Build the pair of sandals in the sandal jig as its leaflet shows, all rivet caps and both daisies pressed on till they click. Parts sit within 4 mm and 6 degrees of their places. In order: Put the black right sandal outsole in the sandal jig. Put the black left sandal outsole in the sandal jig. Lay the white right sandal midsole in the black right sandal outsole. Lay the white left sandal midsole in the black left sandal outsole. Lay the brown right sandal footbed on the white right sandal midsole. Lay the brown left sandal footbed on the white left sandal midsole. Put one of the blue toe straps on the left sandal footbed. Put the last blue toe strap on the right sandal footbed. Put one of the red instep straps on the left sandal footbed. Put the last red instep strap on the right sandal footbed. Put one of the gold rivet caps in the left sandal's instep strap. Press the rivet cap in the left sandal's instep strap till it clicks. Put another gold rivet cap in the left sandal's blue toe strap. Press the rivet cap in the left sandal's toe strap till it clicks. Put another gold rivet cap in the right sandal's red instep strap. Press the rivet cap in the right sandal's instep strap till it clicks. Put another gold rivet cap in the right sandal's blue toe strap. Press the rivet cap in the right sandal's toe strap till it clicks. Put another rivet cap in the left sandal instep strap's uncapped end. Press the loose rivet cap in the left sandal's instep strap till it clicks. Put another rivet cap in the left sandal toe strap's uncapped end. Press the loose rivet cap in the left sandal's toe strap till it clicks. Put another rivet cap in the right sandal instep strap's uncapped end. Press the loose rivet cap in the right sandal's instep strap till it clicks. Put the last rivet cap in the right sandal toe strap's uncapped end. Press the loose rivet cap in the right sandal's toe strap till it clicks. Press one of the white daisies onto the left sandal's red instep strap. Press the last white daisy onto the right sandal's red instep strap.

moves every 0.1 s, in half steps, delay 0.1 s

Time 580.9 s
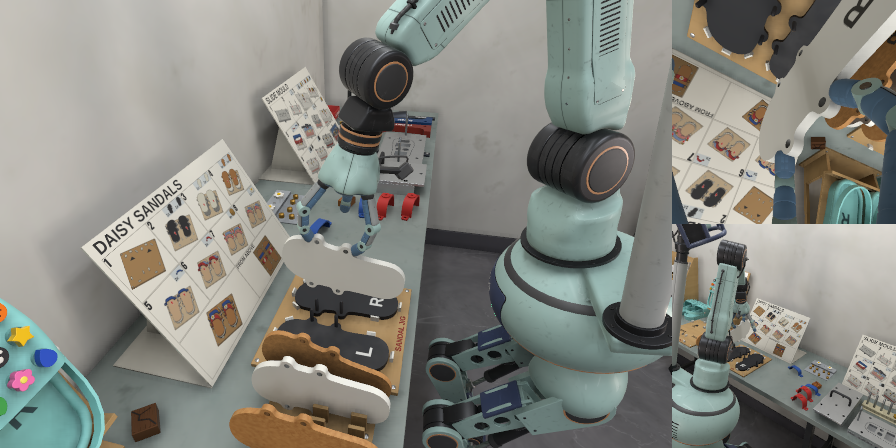C533 R501593391480598501480497402101t500412644i538523647m463522647e581481414

R516532604509500489500
R518532602509502489500
R518532602509502489500
R515532602509500489500
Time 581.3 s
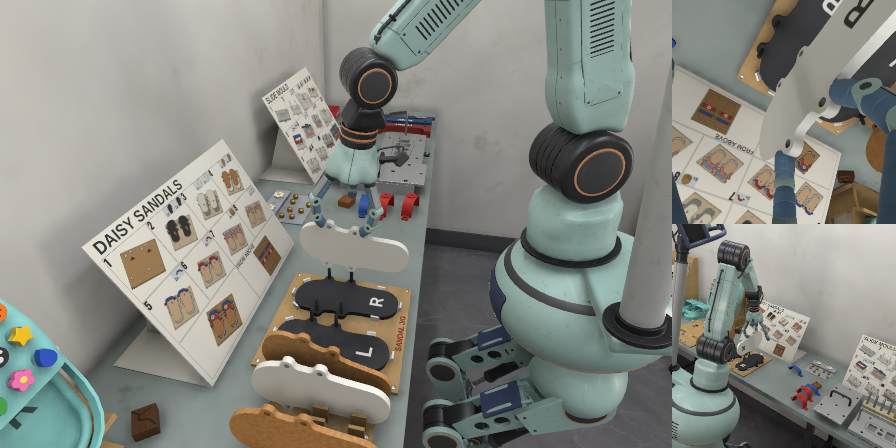C533 R506600414488599506480504402101t500412644i538523647m463522647e579481415

R515532602510500488500
R516532601510500488500
R516534601509500489500
R516536598511500491500
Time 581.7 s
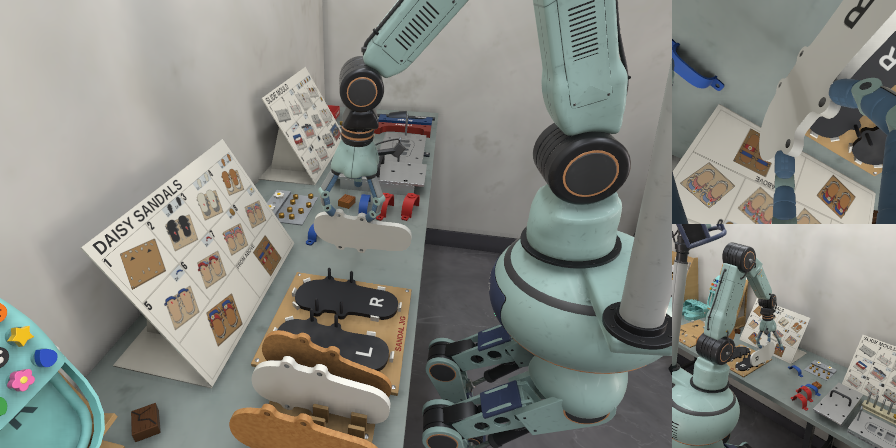C533 R510607436497599511481510402101t500412644i538523647m463522647e573483418

R512542584509500492500
R509546557505500494500
R502546525
R497540495500500500500
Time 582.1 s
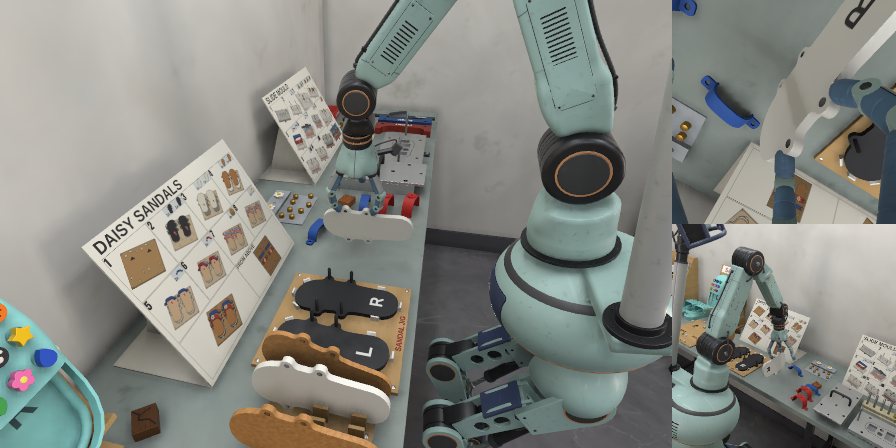C533 R513616454503599515482515403101t500412644i538523647m463522647e564487424

R494534471496500502500
R490532460490500502500
R488538458487500502500i492499499
R490546462487500502500i492498499m507499499
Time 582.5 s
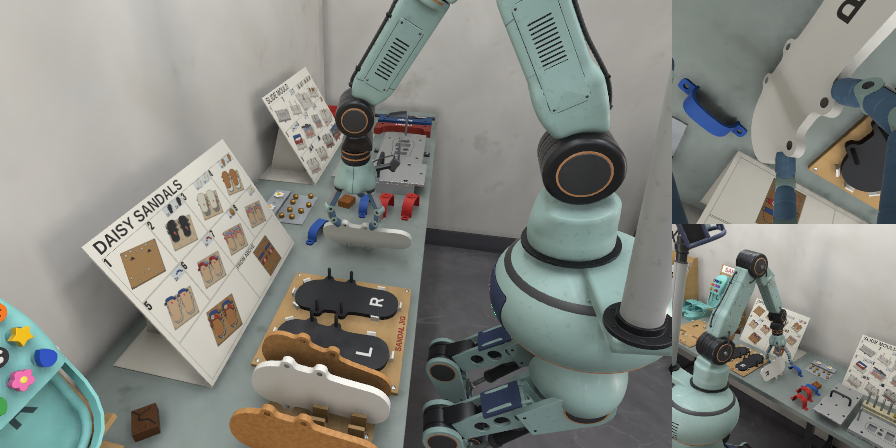C533 R512623449503599512482512402101t500412644i539524647m464523646e559490425

R492550469489502504500i490496499m506497499
R492548472489500504500i490497499m506498499
R494550476490500502500i491498499
R496550483493500502500m507500499
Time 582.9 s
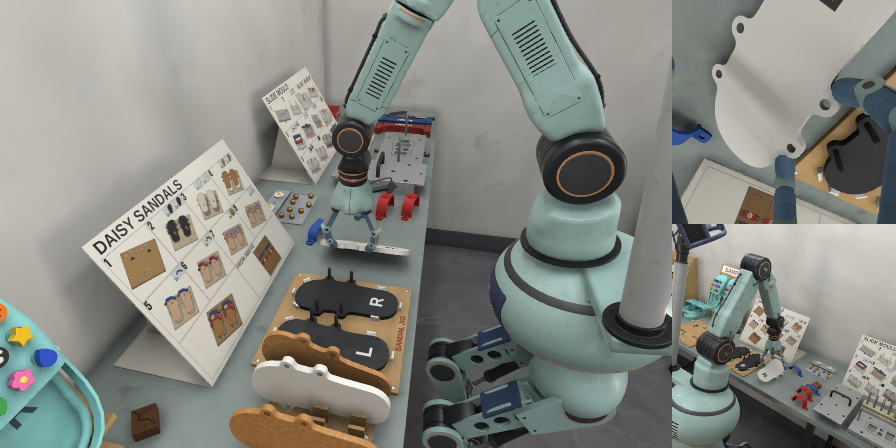C533 R510633441500600503482503402101t500413644i539524647m463522646e551495426

R498540490496500502500
R500528494496500502500
R500522497496500502500
R500520500496500502500
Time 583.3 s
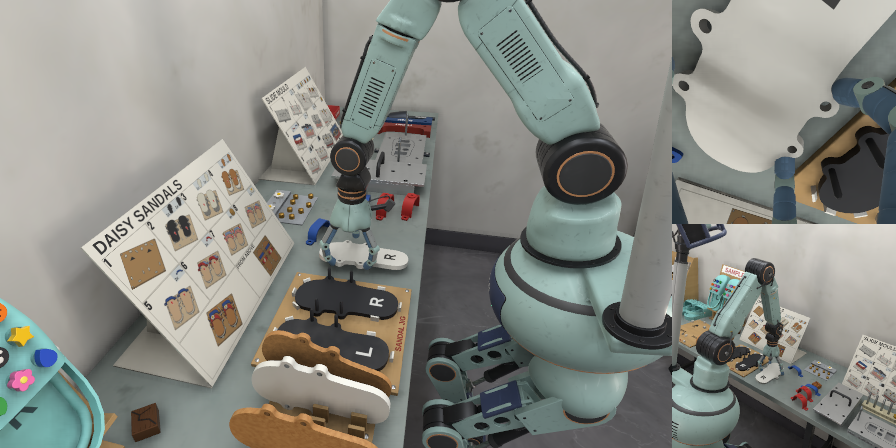C533 R509642439500600499481499402101t500413644i539524647m463522646e544501428

R500512500496500502500
hold
hold
Rt500510503i500499500m499499500
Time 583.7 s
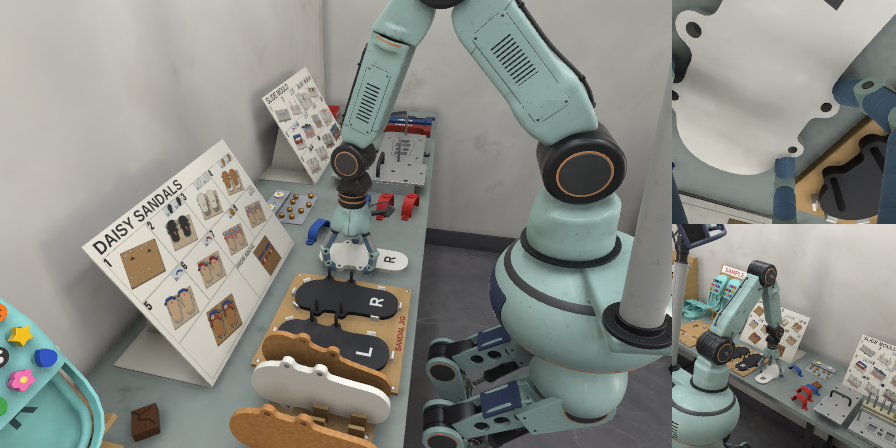C533 R509645438499600496481496402101t500413644i539524647m463522646e543503429

Rt500519503
Rt500518502
Rt500513500m501500500
Rt500508501i493496499m507496499
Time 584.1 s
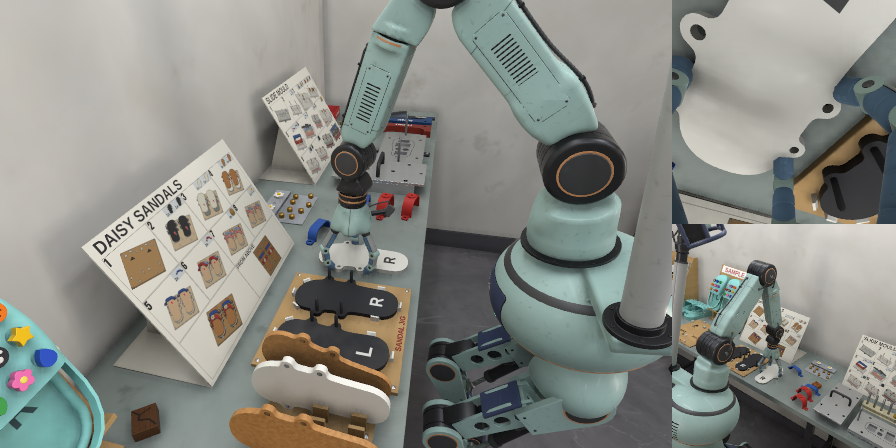C533 R509645438499600496481496402094t500426646i540524647m461522646e543502429

Rt500510502i488492498m512492498
Rt500510502i487491498m513491498
hold
Ri489494498m510494498
Ri489495498
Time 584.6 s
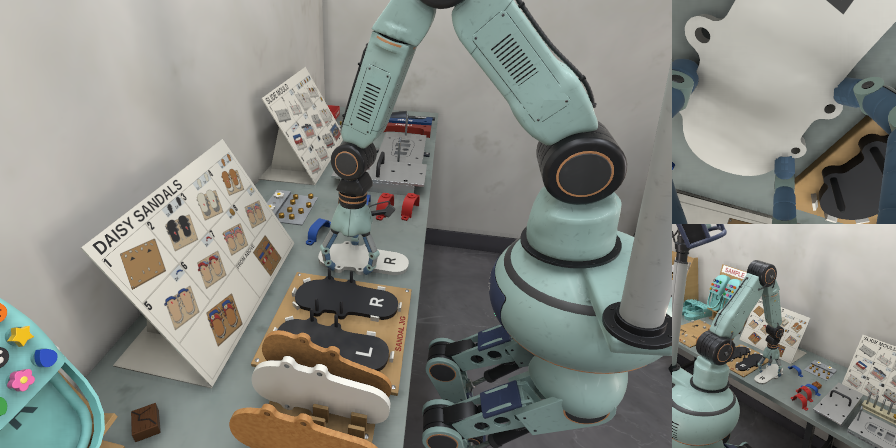C533 R509645438498600496481496402091t500429646i539524647m462522647e543502429

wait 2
R500494500i489495498m511495498
R498488499
R501482498
R500476497
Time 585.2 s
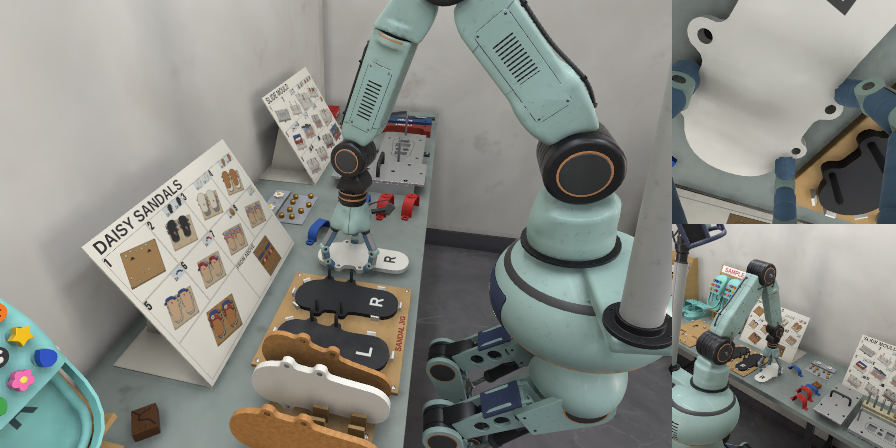C533 R509643438498600496481496402091t500430646i539525647m462523647e543502429

R496458489t500508501i488496498m512496498
R492442472
R486444446
R477456425
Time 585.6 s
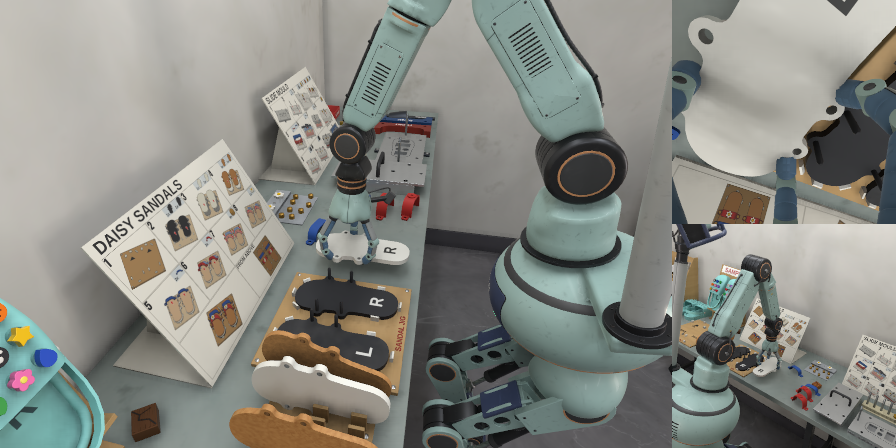C533 R508633434498600497481496402091t500431646i539526647m462524647e550496426

R473470411500502497500
R473482408
R473492408
R475502415
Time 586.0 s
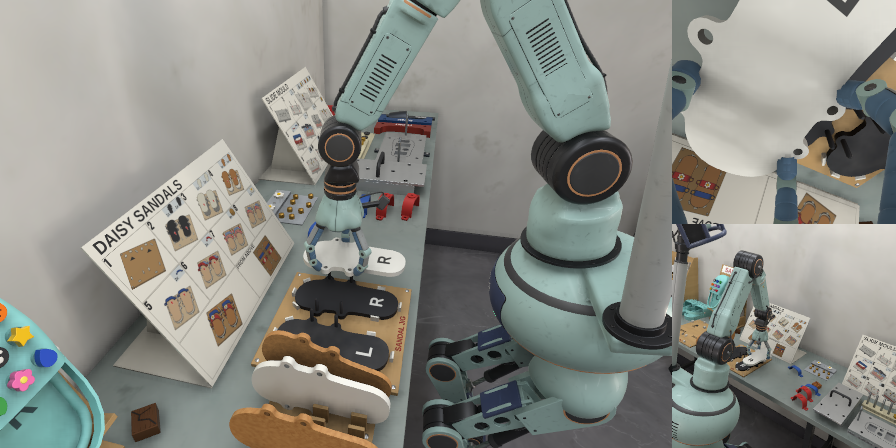C533 R502627415499600497480497402092t500430646i539526646m462525647e552493417

R483516440
R490524465
R496518486
R500506497500502500500
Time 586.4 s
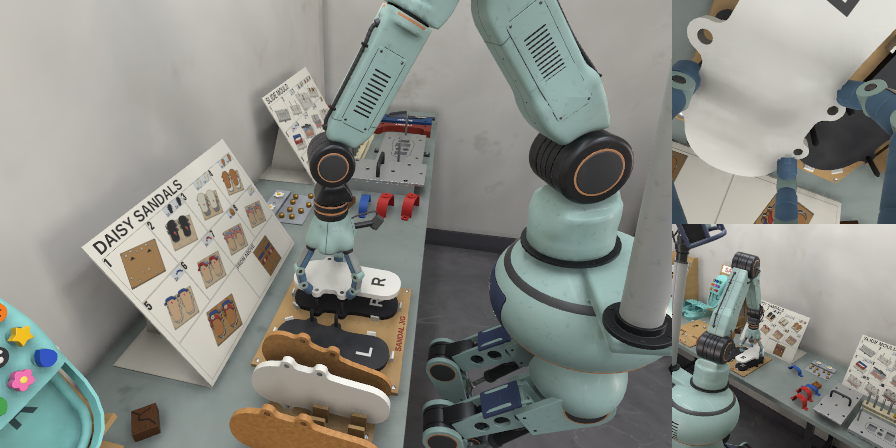C533 R498631403500600497480497402092t500430646i539526646m462525647e548496412

hold
R500500500
hold
R500504503
R499508504499500502500
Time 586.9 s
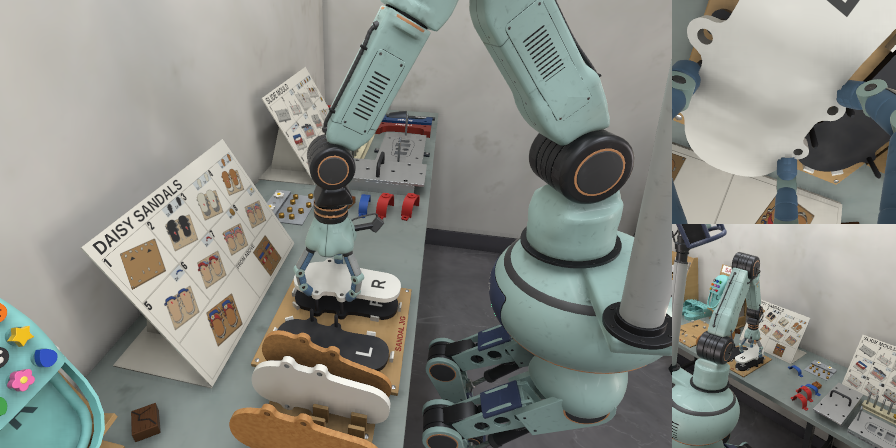C533 R498631403500600497480497402092t500430646i539526646m462525647e547497412

R498510506
R499510504
R500510503
R500510500
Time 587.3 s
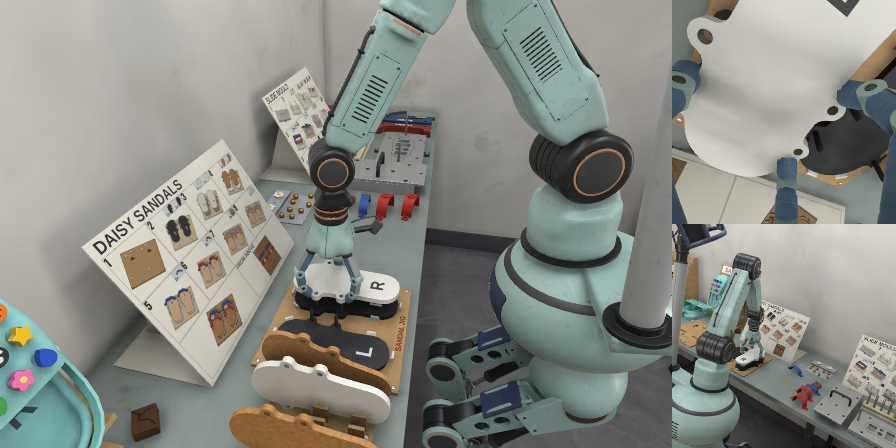C533 R498633404499600497479497402092t500430646i539526646m462525647e546498412

R500512500
R500512500
R500512500
R500510500
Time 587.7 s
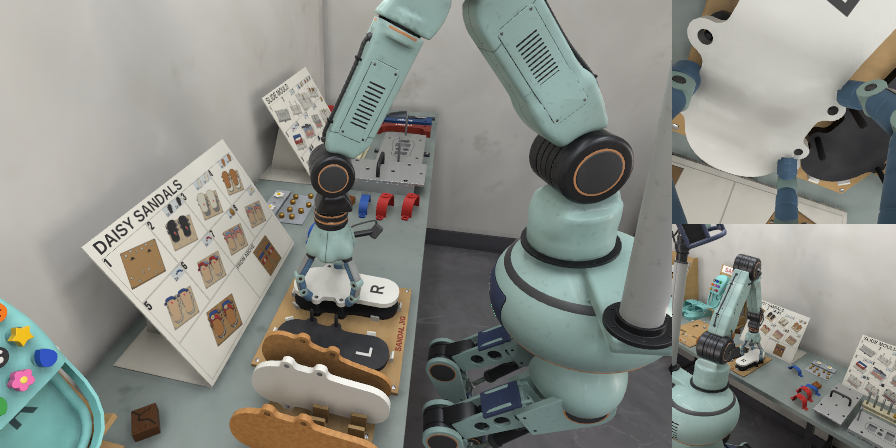C533 R498636404499600497480497402092t500430646i539527646m462525647e544499412

R500510500
R500512500
R500512500
R500510500
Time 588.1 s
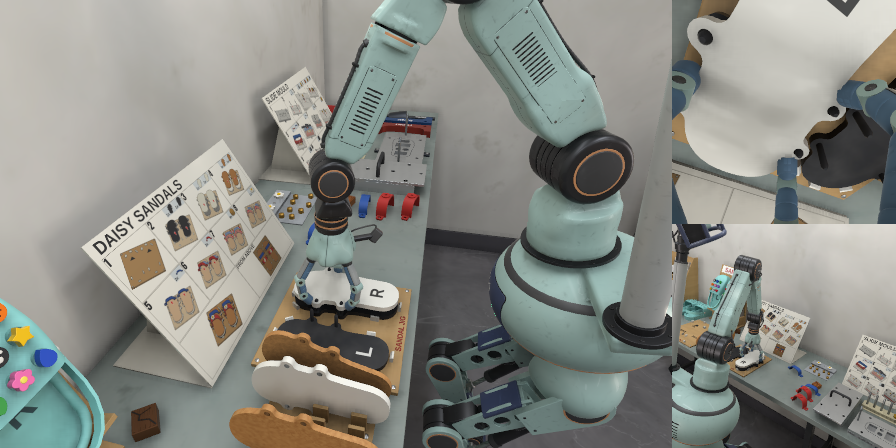C533 R498638404499600497480497402092t500430646i539527646m462525647e542500412

R500510500
R500512500
R500510500
hold
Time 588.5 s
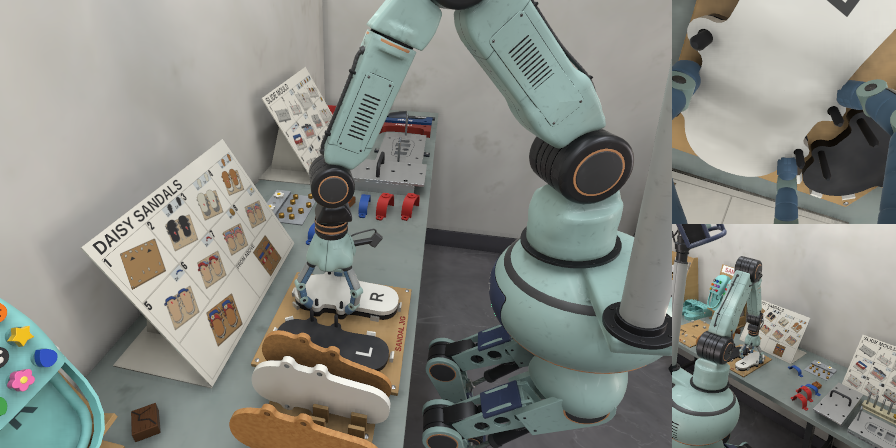C533 R498641404499600497480497402092t500430646i539527646m462525647e541502412

hold
Rt500499500i505503500m495503500
Rt500502501
Rt500503502i505503500m495503500
Ri505503500m495503500
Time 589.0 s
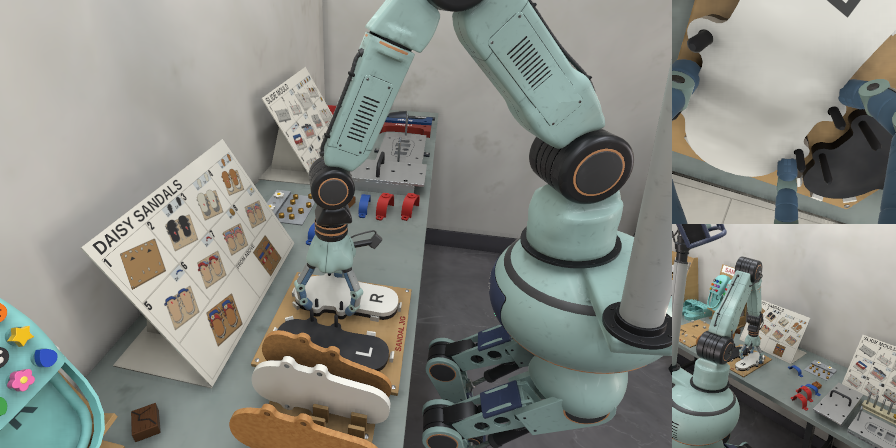C533 R498641404499600497480497402097t500429646i541528647m460527647e540502412

Rt500503502m495503500
Rt500502501i502501500m496502500
Rt500500501m498501500
Rt500497499i500499500
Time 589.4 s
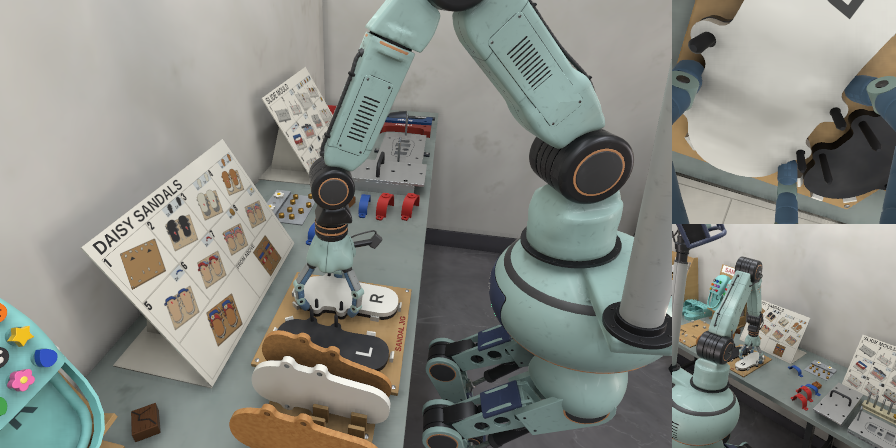C533 R498641404499600497480497402104t500431648i546531647m454530647e540502412

Rt500494499m500499500
Rt500493498
Rt500496499i500499500
Rt500499500i501499500m499499500
R500496500t500495500i502498500m498499500
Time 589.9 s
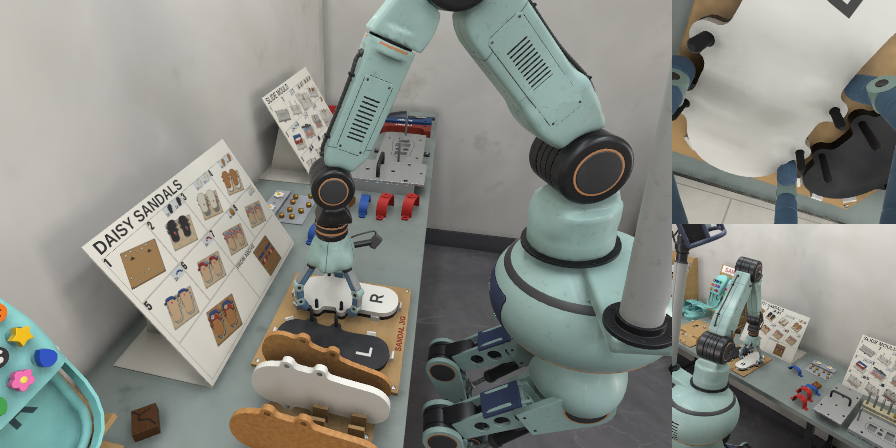C533 R498641404499600497480497402108t500424647i546530647m454530647e540502412

R500476500m498499500
R500454494t500494499
R496438470496500502500t500492498
R493430444490500505500t500492497i501500500
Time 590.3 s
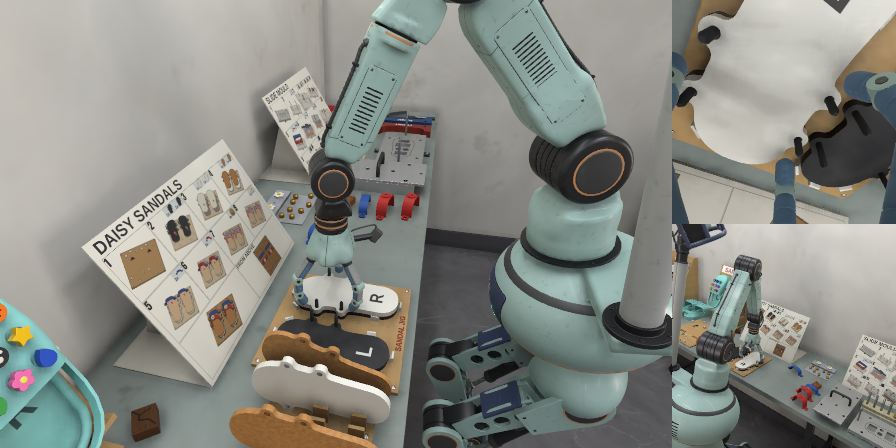C533 R498636404499600497479497402112t500419646i548528647m452529647e544499412

R491432424488502508500t500493497
R492442414486502507500
R492448408484500507500t500499500
R490450407484502507500
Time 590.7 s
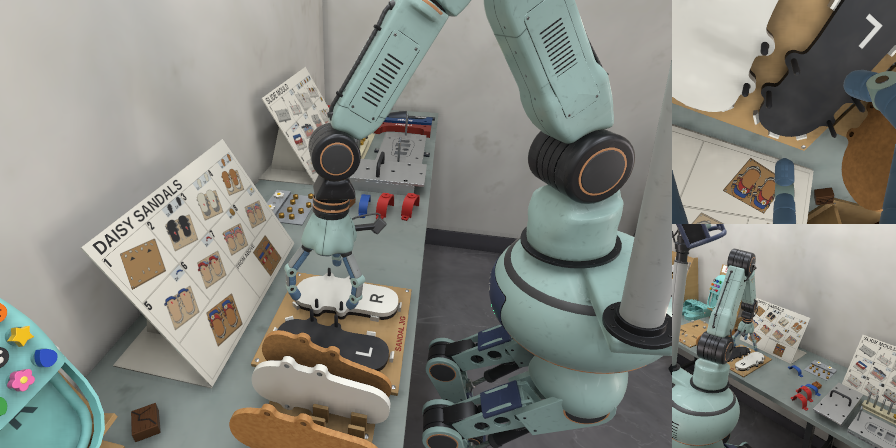C533 R496622388494599489479488403118t500410643i548528647m452528647e554492409

R489450406484502507500
R489454406482500506500t500501500
R489462406481500507500
R489474409482502508500t500501500
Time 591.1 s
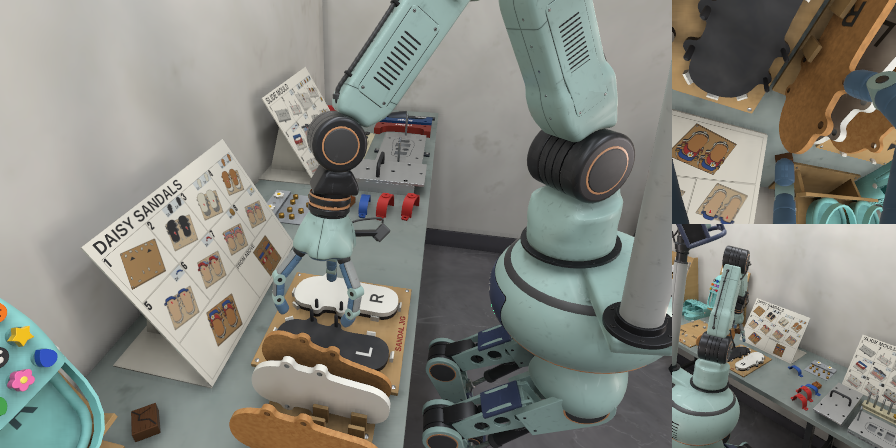C533 R493611368489597478479476405118t500411644i548528647m452528647e558490405

R492504435488502505500
R495528466493500502500
R498524487
R500508497499500502500
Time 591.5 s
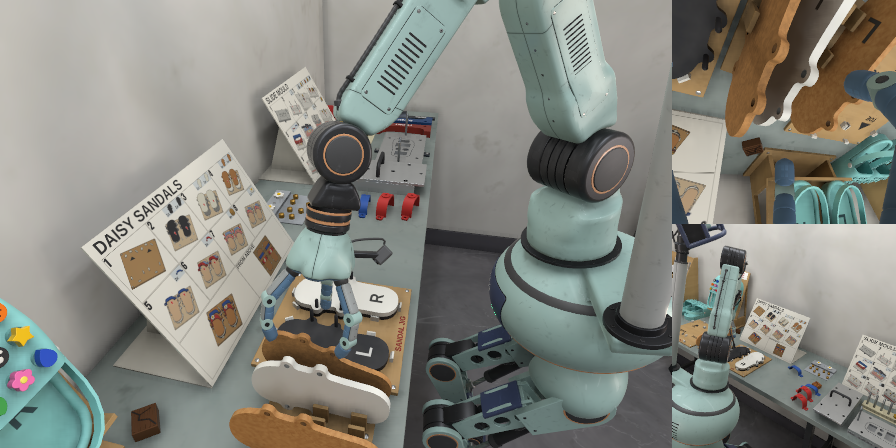C533 R491611353484594470479467408117t500411644i548528647m452528647e556491401

hold
hold
R497518500497498500500t500499500
R494534500
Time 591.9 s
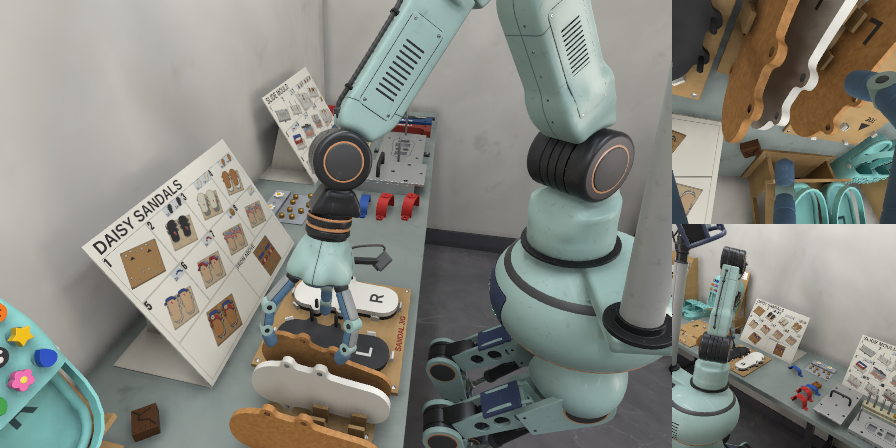C533 R491612353484594469479467408117t500411644i548528647m452528647e556492401

R496538502498500499500t500499500
R497534500t500498499
R500526500
R500516500
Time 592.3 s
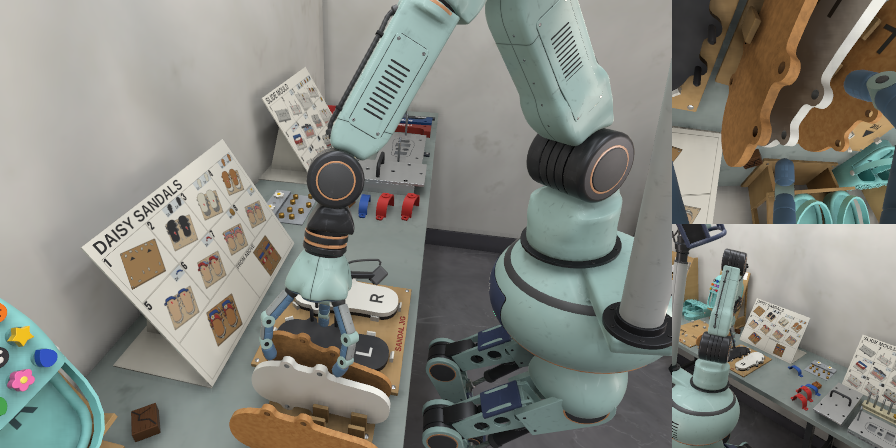C533 R491619353485593468480465408118t500410643i548528647m452528647e551495399

R499510502
hold
hold
hold
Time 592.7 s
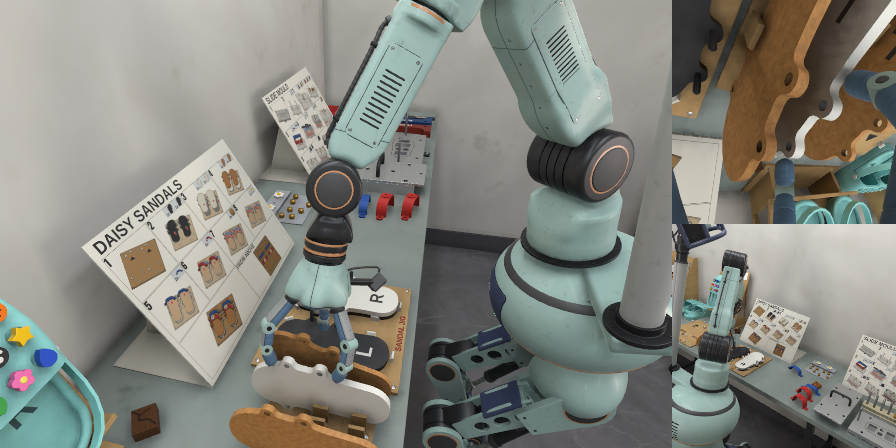C533 R490622353484593468480465408119t500409643i548528647m452528647e549496399

Ri491495500m508495500
hold
Rm508495500
Ri493496500m507495500
Ri494496500m507496500
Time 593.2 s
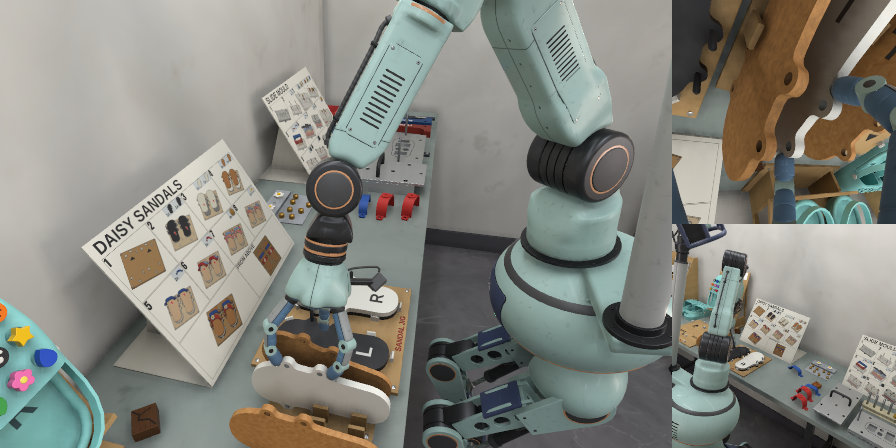C533 R490622353484593468480465408107t500409643i540523647m460524647e549496399

Ri493496500m507496500
Ri493496500m508496499
Rt500499500i491497499m509497499
Ri490498499m510498499
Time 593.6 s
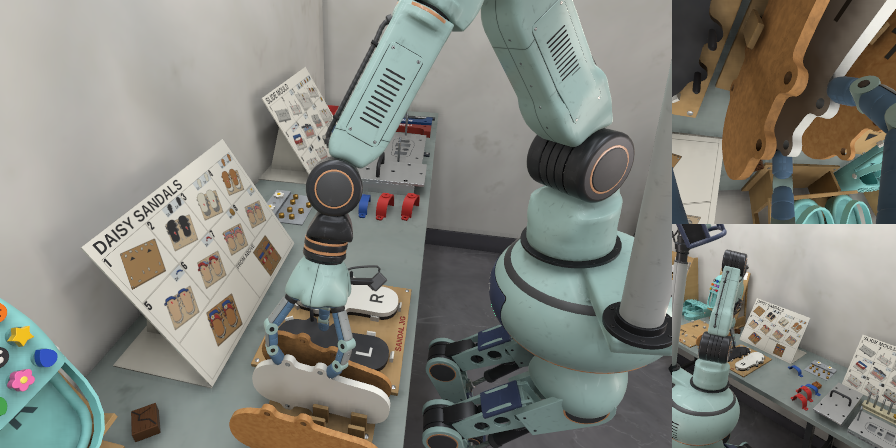C533 R490621353484593468480465409104t500408643i539521647m461521647e550496399

Ri489499499m511500499
Ri489500499m512501499
hold
R501498498
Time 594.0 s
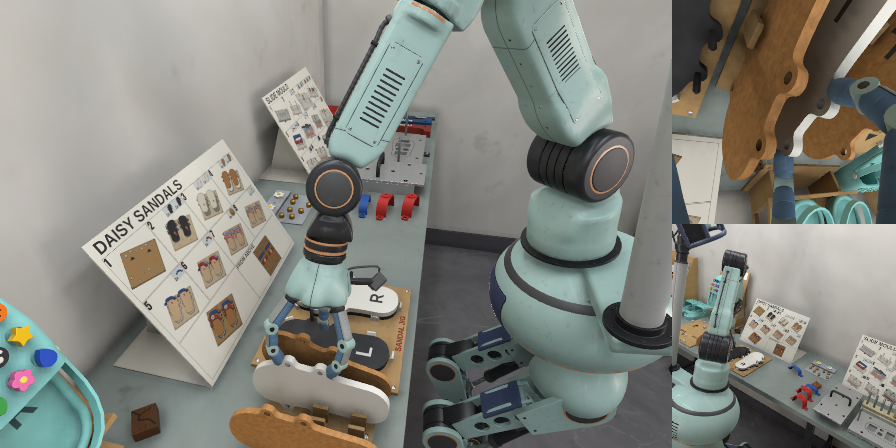C533 R490621353484593468480465409104t500407643i538522647m462522647e550496399

R501478498
R500456500
R499442502
R500432500
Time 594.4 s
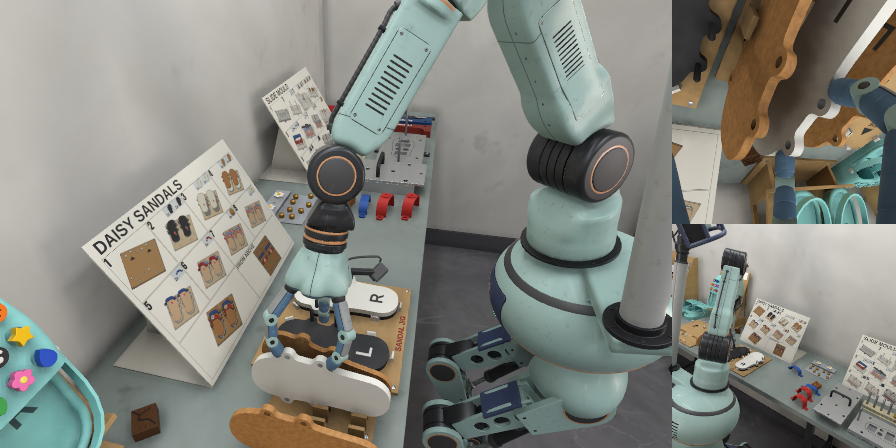C533 R490613353484593468480465409104t500408643i538522647m462523647e554492401

R500418500
R502404504
R510400519501500498500
R519408540504500498500
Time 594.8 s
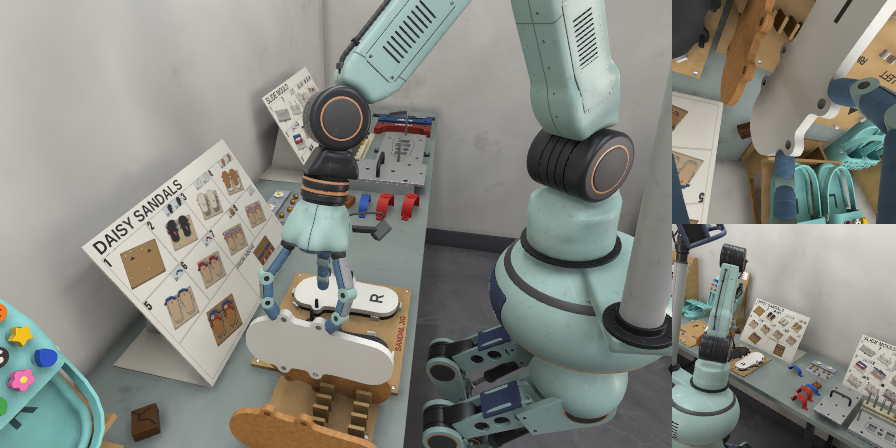C533 R491596353484593468480465408104t500408643i538522647m462523647e563488404

R533444566505500497500
R542482586508498494500
R547512596511498494500
R547528596511500496500
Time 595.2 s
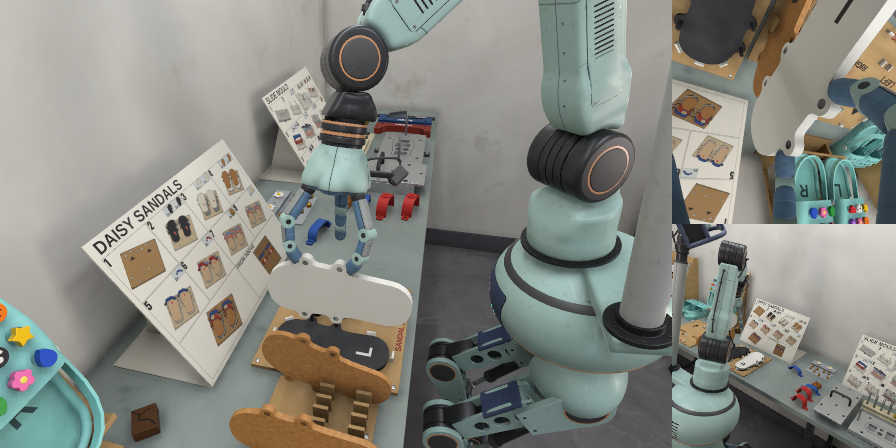C533 R499586369487595472479470407104t500408643i538522647m462523647e576482412

R546534597511500496500
R540534598511500494500
R533536600511500494500
R529536601512500495500
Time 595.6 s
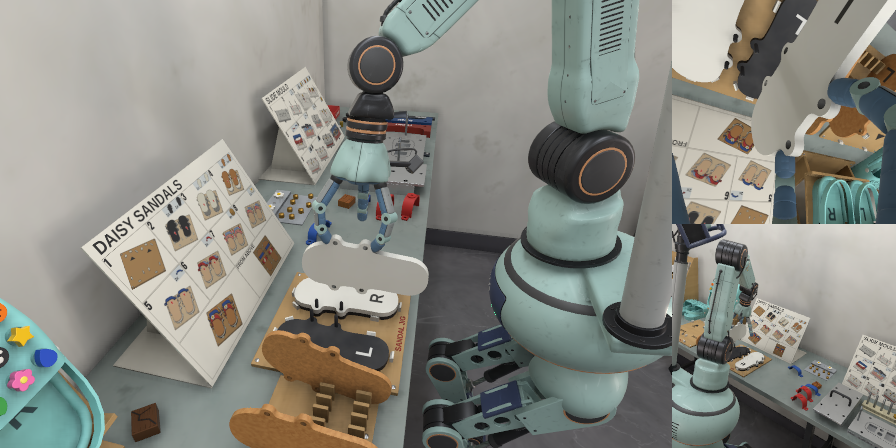C533 R509593390490597479478477405104t500408643i538522647m462523647e584480415

R522536603512500495500
R518536605512500495500
R509536606512500495500
R505536607512500495500
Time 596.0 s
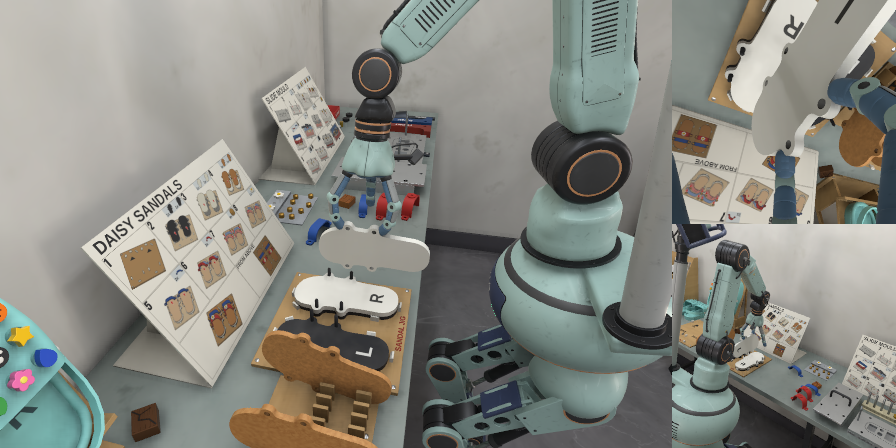C533 R514601415494599487478486404104t500408643i538522647m462523647e582481416

R500536608512500495500
R495536610512500495500
R494536608512502495500
R492538604511500496500
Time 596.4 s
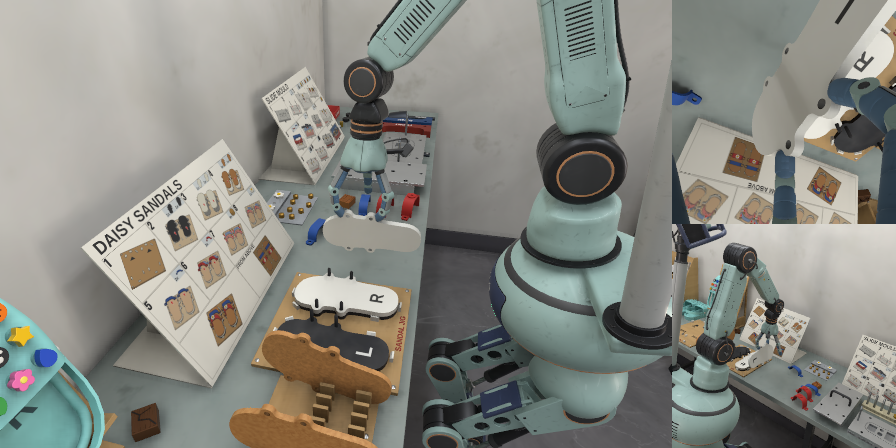C533 R514608436497600493477493403104t500408643i538522647m462523647e575483419

R493542591510500498500
R496548575510500498500
R496548539
R496544502
